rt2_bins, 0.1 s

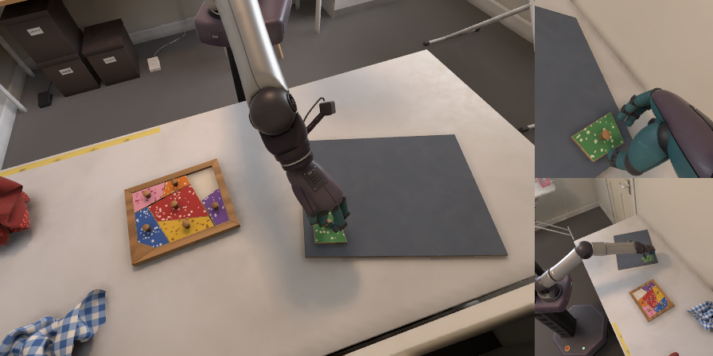R 704 341 73, 3 4 -100, 67 74 5, 42, tips 15 18 124, 24 75 126, 6 75 125, -10 40 66, -21 39 59. Camera 982 320 614, -53 -17 -83, -17 98 -9

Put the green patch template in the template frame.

0 128 130 126 128 129 130 143 128 128 128 128 128 128 128 128 128 128 128 128 128 128 128
